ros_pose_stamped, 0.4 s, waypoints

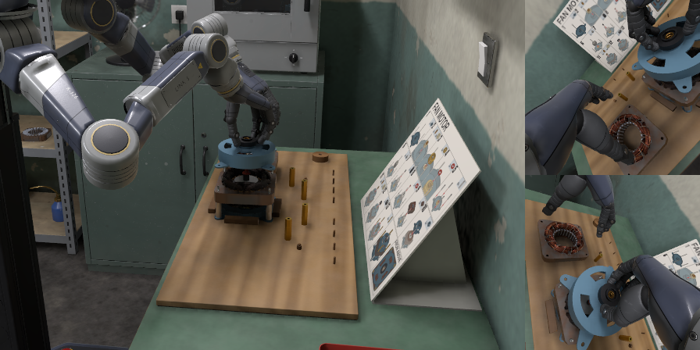R 491 3 183, 0 0 -100, 68 73 0, 35, tips 15 22 124, 21 72 126, 4 73 125, -13 65 122, -28 67 109. L 477 170 167, 0 0 -100, -95 31 0, 96, tips 15 12 123, 21 -101 126, 4 -106 125, -13 -107 122, -28 -104 102. Base. Camera 658 -1272 643, -9 92 -39, 99 11 2
right_pose: {position: {x: 0.4914, y: 0.0028, z: 0.1831}, orientation: {x: 0.366, y: 0.931, z: -0.002, w: 0.002}}
right_gripper: {position: 0.0351}
right_thumb: {thumb_x: 0.0148, thumb_y: 0.0223, thumb_z: 0.1240}
right_index: {index_x: 0.0210, index_y: 0.0722, index_z: 0.1259}
right_middle: {middle_x: 0.0041, middle_y: 0.0726, middle_z: 0.1251}
right_ring: {ring_x: -0.0126, ring_y: 0.0654, ring_z: 0.1216}
right_little: {little_x: -0.0279, little_y: 0.0675, little_z: 0.1094}
left_pose: {position: {x: 0.4767, y: 0.1705, z: 0.1671}, orientation: {x: -0.587, y: 0.810, z: 0.000, w: 0.001}}
left_gripper: {position: 0.0960}
left_thumb: {thumb_x: 0.0155, thumb_y: 0.0124, thumb_z: 0.1229}
left_index: {index_x: 0.0207, index_y: -0.1013, index_z: 0.1256}
left_middle: {middle_x: 0.0044, middle_y: -0.1058, middle_z: 0.1251}
left_ring: {ring_x: -0.0127, ring_y: -0.1068, ring_z: 0.1216}
left_little: {little_x: -0.0281, little_y: -0.1043, little_z: 0.1023}
base: {forward: 0.0000, left: 0.0000, turn_left: 0.000}

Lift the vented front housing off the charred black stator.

right_pose: {position: {x: 0.4916, y: 0.0037, z: 0.2137}, orientation: {x: 0.368, y: 0.930, z: -0.002, w: -0.002}}
right_gripper: {position: 0.0202}
right_thumb: {thumb_x: 0.0164, thumb_y: 0.0446, thumb_z: 0.1182}
right_index: {index_x: 0.0202, index_y: 0.0570, index_z: 0.1224}
right_middle: {middle_x: 0.0046, middle_y: 0.0652, middle_z: 0.1230}
right_ring: {ring_x: -0.0126, ring_y: 0.0653, ring_z: 0.1216}
right_little: {little_x: -0.0278, little_y: 0.0673, little_z: 0.1093}
left_pose: {position: {x: 0.4768, y: 0.1708, z: 0.1675}, orientation: {x: -0.591, y: 0.807, z: 0.001, w: 0.000}}
left_gripper: {position: 0.0958}
left_thumb: {thumb_x: 0.0154, thumb_y: 0.0126, thumb_z: 0.1232}
left_index: {index_x: 0.0203, index_y: -0.1059, index_z: 0.1241}
left_middle: {middle_x: 0.0044, middle_y: -0.1060, middle_z: 0.1250}
left_ring: {ring_x: -0.0124, ring_y: -0.1070, ring_z: 0.1220}
left_little: {little_x: -0.0276, little_y: -0.1050, little_z: 0.1021}
base: {forward: -0.0002, left: 0.0002, turn_left: 0.000}
